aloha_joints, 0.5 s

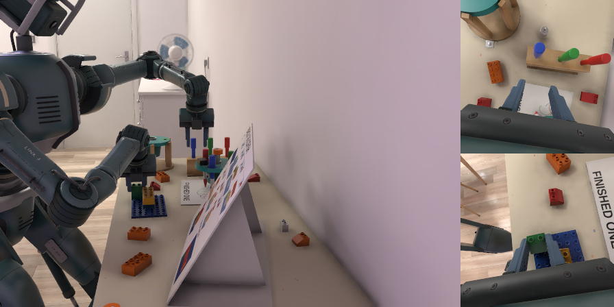R joints 51 4 -78 107 -113 76 -23, 243 164 43, -25 50 -83, 90 44 0, 31. L joints 124 75 -129 120 84 -98 -29, 347 410 132, -11 32 -94, 94 33 0, 45. Torso joints 316. Base. Camera 831 -1033 473, -24 94 -24, 97 25 2
[2.166, 1.313, -2.255, 2.094, 1.472, -1.713, -0.510, 0.40, 0.883, 0.069, -1.359, 1.864, -1.976, 1.323, -0.403, 0.28, 0.316, 0.000, 0.000, 0.000]

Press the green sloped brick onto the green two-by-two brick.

[2.166, 1.312, -2.255, 2.094, 1.472, -1.712, -0.510, 0.40, 0.870, 0.060, -1.348, 1.859, -1.987, 1.347, -0.405, 0.40, 0.317, 0.000, 0.000, 0.000]
